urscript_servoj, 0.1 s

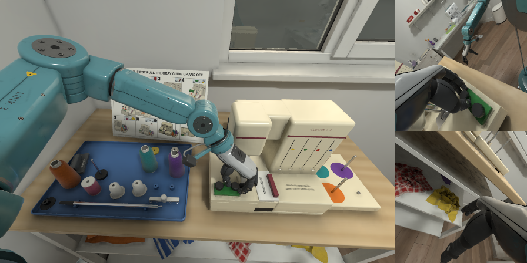R joints -23 38 1 114 20 -43 21, 341 -361 678, 0 0 -100, 100 0 0, 96, tips 15 -12 123, 21 106 124, 4 106 125. L joints 111 31 -116 110 106 -33 -21, 426 28 914, 0 1 -100, -4 100 1, 19, tips 15 -30 125, 24 -63 125, 6 -63 125. Torso joints 272. Base. Head 22 42. Camera 160 32 1334, 69 28 -67, 38 -93 0
servoj([-0.4053, 0.6652, 0.0142, 1.9916, 0.3509, -0.7442, 0.3644]) # right
rq_move(0) # right
set_thumb([0.015, -0.012, 0.123]) # right
set_index([0.021, 0.106, 0.124]) # right
set_middle([0.004, 0.106, 0.125]) # right
servoj([1.9329, 0.5426, -2.0264, 1.9132, 1.8545, -0.5715, -0.3653]) # left
rq_move(205) # left
set_thumb([0.015, -0.030, 0.125]) # left
set_index([0.024, -0.063, 0.125]) # left
set_middle([0.006, -0.063, 0.125]) # left
set_torso([0.272])
set_base([0.000, 0.000, 0.0000])
set_head([0.3856, 0.7302])

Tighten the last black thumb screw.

servoj([-0.4067, 0.6671, 0.0171, 1.9980, 0.3518, -0.7484, 0.3659]) # right
servoj([2.0547, 0.5153, -2.1619, 2.0190, 1.5272, -0.4407, 0.1934]) # left
rq_move(199) # left
set_thumb([0.015, -0.029, 0.125]) # left
set_index([0.024, -0.065, 0.125]) # left
set_middle([0.006, -0.065, 0.125]) # left
set_torso([0.270])
set_base([0.000, 0.000, -0.0001])
